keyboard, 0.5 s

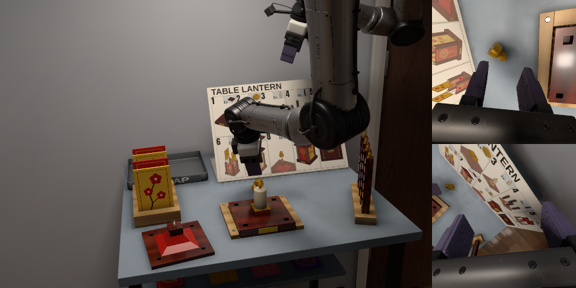R 213 225 1298, -25 94 24, 35 -14 92, 94. L 81 499 1099, 18 95 26, -15 29 -95, 42. Base. Camera 593, -2 36 93, 100 6 0

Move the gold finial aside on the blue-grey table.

L> f17 w18 k7 q31 l10
